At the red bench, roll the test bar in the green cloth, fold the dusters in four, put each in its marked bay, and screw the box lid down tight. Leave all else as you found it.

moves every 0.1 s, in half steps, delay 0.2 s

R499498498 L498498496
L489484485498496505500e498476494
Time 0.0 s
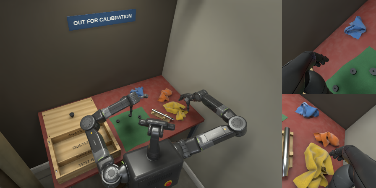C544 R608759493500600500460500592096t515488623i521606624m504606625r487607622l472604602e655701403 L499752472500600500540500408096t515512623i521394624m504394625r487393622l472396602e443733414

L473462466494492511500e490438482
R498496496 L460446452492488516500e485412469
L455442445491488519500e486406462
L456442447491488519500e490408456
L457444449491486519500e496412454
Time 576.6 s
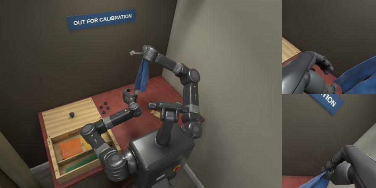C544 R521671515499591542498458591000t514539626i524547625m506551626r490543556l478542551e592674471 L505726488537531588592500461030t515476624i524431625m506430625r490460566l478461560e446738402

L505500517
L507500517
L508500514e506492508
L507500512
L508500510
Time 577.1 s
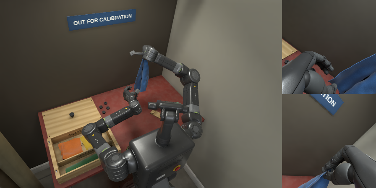C544 R521671515499591542498458591000t514539626i524547625m506551626r490543556l478542551e592674471 L506727493538531587592500460030t515476624i524431625m506430625r490460566l478461560e448738403

L508500510
L508500508
hold
hold
hold
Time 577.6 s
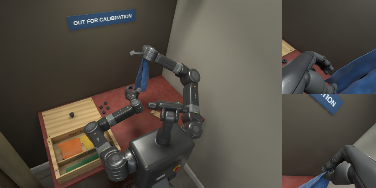C544 R521671515499591542498458591000t514539626i524547625m506551626r490543556l478542551e592674471 L508727497538531587592500461030t515476624i524431625m506430625r490460566l478461560e450737405

Lt500495500i500504500m500505500
hold
Lt500495500i500505500m500505500
Lt500496500i500505500m500505500
Lt500497500i500505500m500505500
Lt500497500i500505500m500505500
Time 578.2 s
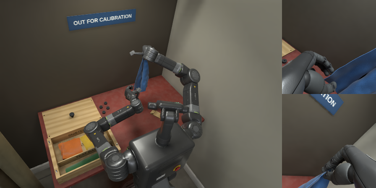C544 R521671515499591542498458591000t514539626i524547625m506551626r490543556l478542551e592674471 L508727496538531587592500461020t515471624i524436625m506436625r490460566l478461560e450737406

Lt500496500i500505500m500505500
Lt500496500i500505500m500505500
Lt500496500i500505500m500505500
Lt500496500i500505500m500505500
Lt500496500i500505500m500505500
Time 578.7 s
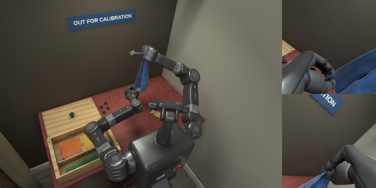C544 R521671515499591542498458591000t514539626i524547625m506551626r490543556l478542551e592674471 L508727496538531587592500461006t515465624i524443625m506444625r490460566l478461560e450737406

Lt500496500
Lt500495500i499506499m500506500
Lt500494499
Lt500495499i499503499m500503499
Lt500489497i498506498m499506497r500500499l501500499
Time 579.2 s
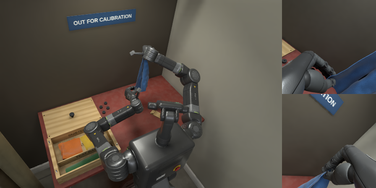C544 R521671515499591542498458591000t514539626i524547625m506551626r490543556l478542551e592674471 L508727496538531587592500461000t515463625i524448626m507449627r490460566l478461560e450737406

Lt501483494i498508497m499508495r500500497l501500497
Lt501479493i498509497m499510494
Lr500500497l501500497
Lr500500497l501500498
Lm498510495l500500498
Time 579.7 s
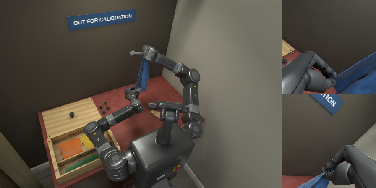C544 R521671515499591542498458591000t514539626i524547625m506551626r490543556l478542551e592674471 L508727496538531587592500461000t515463626i525450626m507450626r490460563l479461557e450737406

Lr500500497l500500498
Ll500500498
Lr500499497l500499498
Ll500499498
Lr500499498
Lr500499499l500499499
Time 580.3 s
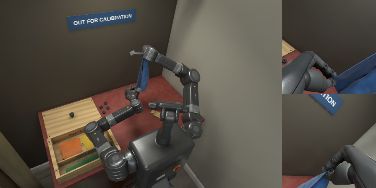C544 R521671515499591542498458591000t514539626i524547625m506551626r490543556l478542551e592674471 L508727496538531587592500461000t515464626i525451625m508450627r490460558l479460553e450737406

Ll500499499
Lr499499499
L498498496501502502500r499499499
R499500498500498500500 L494498496499504503500r500499499
R500504500498496501500 L488496497496504506500r500499499
R501506502496494502500 L483494496494504507500
R503506501497494503500 L484496494495504509500
R503506501497494503500 L484496494493506509500
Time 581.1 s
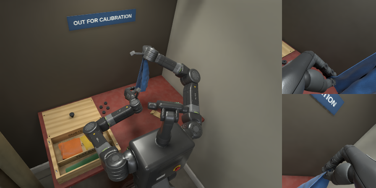C544 R521671515498591542497458591000t514539626i524547625m506551626r490543556l478542551e593674471 L507728496538533586591501459000t515464626i525451625m508450627r490458556l478459551e449737405

R501508502497494503500 L482496494493506509500
R501508502496494502500 L481494495493506509500
R501510502494492502500 L478494494493506509500
R501510502495492504500 L478494494492508512500e476476490
R501512502495492504500 L481494495492508512500e476474490
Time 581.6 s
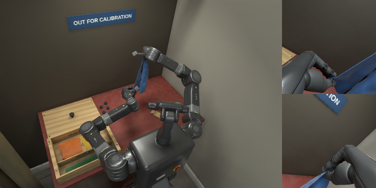C544 R521674516494592538493461592000t514539626i524547625m506551626r490543556l478542551e596677472 L503727496539541582589506454000t515464626i525451625m508450627r490457556l478459551e444734403

R502512504497492503500 L479494496492506512500
R500512504495492504500 L479494496490506513500
R499512503495492504500 L476494495490508513500t502479493
R499514503495490504500 L476494495490508513500
R501516502494490502500 L474492496490508513500
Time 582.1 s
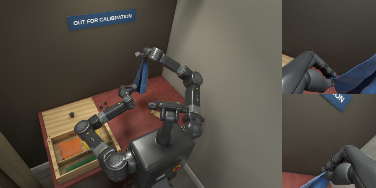C544 R521678518488593534487465593000t514539626i524547625m506551626r490543556l478542551e599681473 L497727495539551576585512448000t515464626i525451625m508450627r490457556l478459551e439728401

R502516504494490502500 L477490497490508513500
R500516504495490504500 L476490495490508513500
R500518504495490504500 L476490495489510515500
R496518502493490505500 L477492497489510515500
R496518502493490505500 L475490497489508515500e485468491
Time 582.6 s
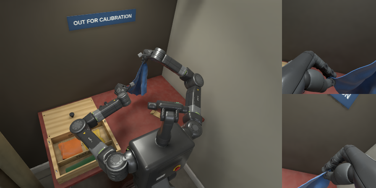C544 R521683519482594528480469593000t514539626i524547625m506551626r490543556l478542551e603685474 L491726494538563568579516441000t515464626i525451625m508450627r490457556l478459551e434722398

R497518503495490504500 L477492497489508515500e488468492
R499518503495490504500 L478488499489510515500
R498520501493490505500 L478490499488510514500
R496522502493488505500 L477490497488510514500
R497522503495488504500 L477490497489510515500
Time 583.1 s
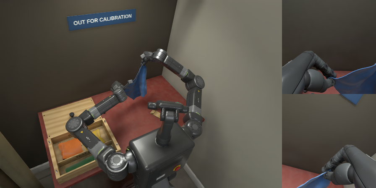C544 R521688521476595521473473592000t513539626i524547625m506551626r490543556l478542551e606689474 L485725494534574558571521433000t515464626i525451625m508450627r490457556l478459551e431715396

R497520503495490504500e513512499 L478490499489508515500
R496520502493490505500 L478488499489508515500
R496518502493490505500 L480490498489508515500
R496520502493490505500 L480488498489510515500
R494520500495490504500 L480490498489510515500
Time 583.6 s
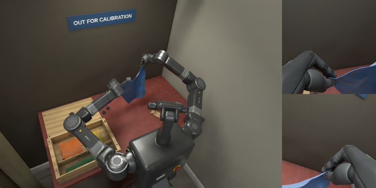C544 R520694522471595513465477591000t513539626i524547625m506551626r490543556l478542551e609693474 L479723494528584547563522425000t515464626i525452625m508450627r490457556l478459551e430709395

R494520500495490504500 L480490500489510515500
R494520500495490504500 L482490499489508515500
R496522500493490505500 L482490499490508513500
R496520500495490504500 L482488499490508513500e502478499
R494520500495490504500 L483490501490508513500e506476504
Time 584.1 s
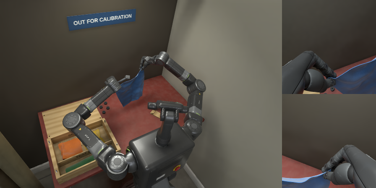C544 R518700523466594505458480588000t513539626i524547625m506551626r490543556l478542551e611698475 L474721494519591537553522418000t515464626i525452625m508450627r490457556l478459551e430703395

R491518499495490504500 L485488500491508515500
R493520499494490502500 L487492499490508513500
R493516499495492504500 L487490499492508512500
R493518499495492504500 L487492499492508512500
R493516499495492504500 L487490499492506512500
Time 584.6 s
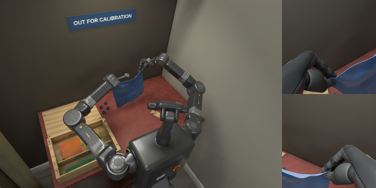C544 R517706523463593497450482585000t513539626i524547625m506551626r490543556l478542551e611702475 L470719494510596527544520413000t515464626i525452625m508450627r490457556l478459551e431698396

R493516499496492502500 L489490500492506512500
R493516499496492502500 L489490500492506512500
R492514497497494503500 L489492500493506509500
R492514497497494503500 L491492499493506509500
R494512496497494503500 L491492499493506509500
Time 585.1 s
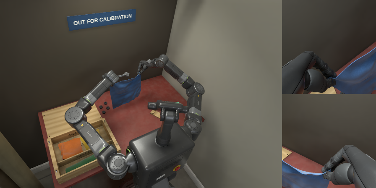C544 R515711523461592491445485582000t513539626i524547625m506551626r490543556l478542551e611705475 L466718495501598520536518409000t515464626i525452625m508450627r490457556l478459551e434695397

R495512498496494502500 L491492499495506509500
R495512498496494502500 L492494501494504507500
R492510497496494502500 L494494500494504507500
hold
hold
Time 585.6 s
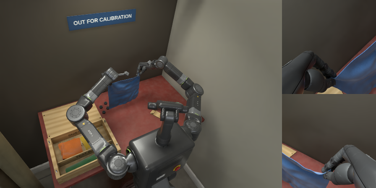C544 R514715523459590486441486579000t513539626i524547625m506551626r490543556l478542551e610708475 L464717495494599514530515406000t515464626i525452625m508450627r490457556l478459551e435692399

hold
hold
hold
hold
hold
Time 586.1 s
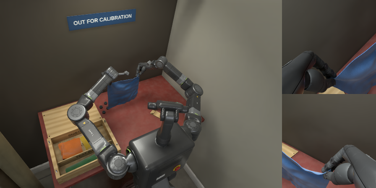C544 R513716523459590484440486579000t513539626i524547625m506551626r490543556l478542551e610708476 L464716496493599512529514405000t515464626i525452625m508450627r490457556l478459551e436692399

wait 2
R498500496
R501506497 L498502494
R501514497 L498506494
R501518497e509506496 L498510494
R501520497e509506496 L498510494
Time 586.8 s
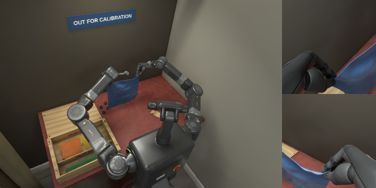C544 R513716523459590484440486579000t513539626i524547625m506551626r490543556l478542551e610709476 L464716495493599512529514405000t515464626i525452625m508450627r490457556l478459551e436692399

R503520497501500502500e508506499 L497510493
R502522495 L497512493
R504520494 L499512492
R506520493 L500510489
R506520489 L503512486
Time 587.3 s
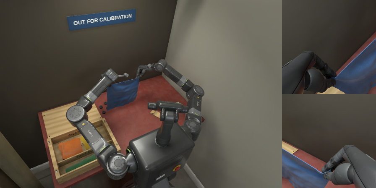C544 R514722523459590484440486579000t513539626i524547625m506551626r490543556l478542551e612711475 L463720495492599512529514405000t515464626i525452625m508450627r490457556l478459551e435694398

R505518487 L505512485500498500500e492502492
R508516484 L506512482e492502492
R509514481 L507512480e492502490
R510514476 L510518476
R511510476 L513512475
